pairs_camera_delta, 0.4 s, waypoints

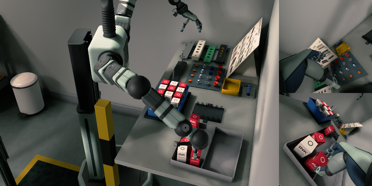R 244 254 1327, 3 81 59, 29 -57 77, 30, tips 12 10 105, 13 68 106, 6 36 62, -9 34 55. L 289 -352 1727, 3 81 58, -99 -3 10, 81, tips 13 10 103, 18 -89 104, 3 -89 105, -11 -90 102. Base. Camera 1076, -3 -81 -58

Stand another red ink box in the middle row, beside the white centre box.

R: position x=+0 y=+3 z=+2 rotation rx=+0.0 ry=+0.0 rz=-0.1 grip=-5 thumb thumb_x=+0 thumb_y=+4 thumb_z=+0 index index_x=+0 index_y=-4 index_z=+0 middle middle_x=+0 middle_y=+0 middle_z=+0 ring ring_x=+0 ring_y=+0 ring_z=-1 | L: position x=+0 y=+0 z=+0 rotation rx=-0.1 ry=+0.0 rz=+0.0 | base forward=+0 left=+0 turn_left=+0.0
